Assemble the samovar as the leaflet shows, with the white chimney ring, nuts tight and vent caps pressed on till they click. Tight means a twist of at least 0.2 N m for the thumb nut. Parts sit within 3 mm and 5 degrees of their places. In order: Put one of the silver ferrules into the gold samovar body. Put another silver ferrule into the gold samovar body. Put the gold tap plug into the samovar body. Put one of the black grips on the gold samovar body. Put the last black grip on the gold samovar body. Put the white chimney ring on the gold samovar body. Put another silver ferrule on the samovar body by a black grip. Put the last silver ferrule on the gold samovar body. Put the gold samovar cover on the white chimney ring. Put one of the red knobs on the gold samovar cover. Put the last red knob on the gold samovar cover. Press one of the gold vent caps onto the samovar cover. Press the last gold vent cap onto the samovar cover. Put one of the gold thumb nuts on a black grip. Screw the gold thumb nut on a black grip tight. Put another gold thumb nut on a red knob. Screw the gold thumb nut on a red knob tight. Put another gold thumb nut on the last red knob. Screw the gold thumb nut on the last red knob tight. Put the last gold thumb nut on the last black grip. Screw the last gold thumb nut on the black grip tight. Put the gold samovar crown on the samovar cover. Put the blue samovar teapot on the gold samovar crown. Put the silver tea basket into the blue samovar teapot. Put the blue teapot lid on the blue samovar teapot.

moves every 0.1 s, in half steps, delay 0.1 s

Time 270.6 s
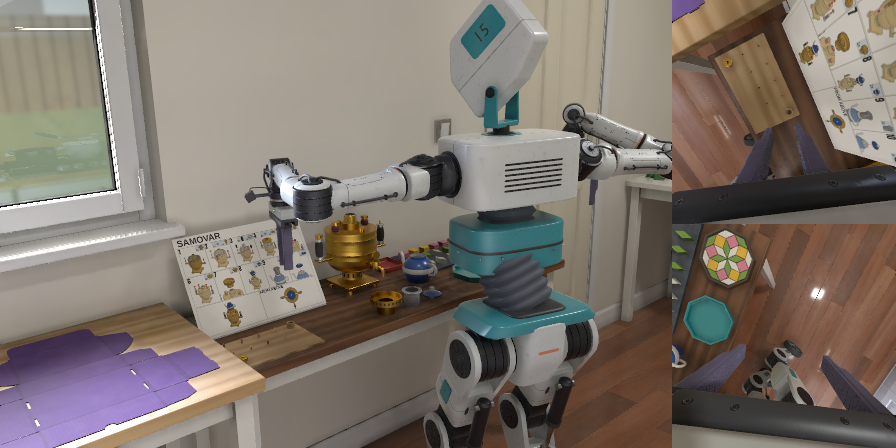C514 R675611717500600500580501439128e736577689 L459635652501600500465500593037e484572583

L449536417500478502500e534508456
L449538419498478500500e529508465
L451540418498478500500e526508472
L451540420500480502500
L453544420500482502500
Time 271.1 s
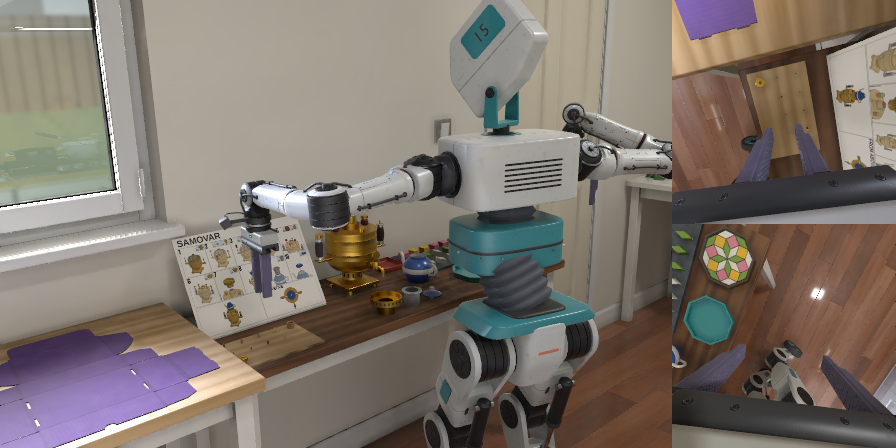C514 R675611717500600500580501439128e736577689 L445645628500600500446500584037e492574572

L454548422498482500500
L457554430498478500500
L462558439500476502500e500510500
L476554459500482502500e500516502
L489544483500488502500
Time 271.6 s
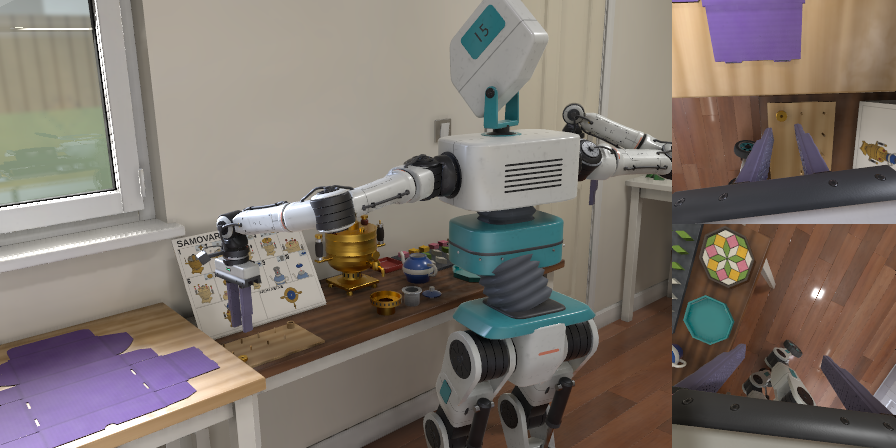C514 R675611717500600500580500439128e736577689 L434660609501600500430500571037e495575569

L497524496498494502500
L500506500
hold
hold
L500510500500482500500
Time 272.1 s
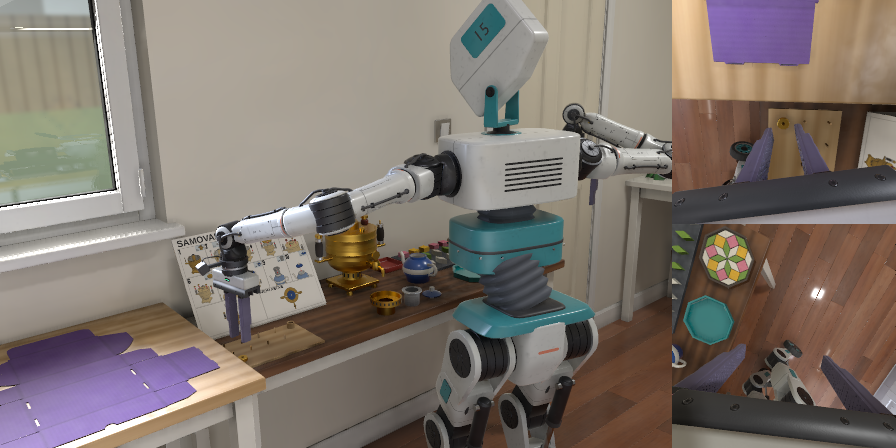C514 R675611717500600500580500439128e736577689 L433665608500600500427500569037e494577570

L502520500500466500500
L500522502500462500500
L500522500500462500500
L500522500502464500500
L502522500502464500500
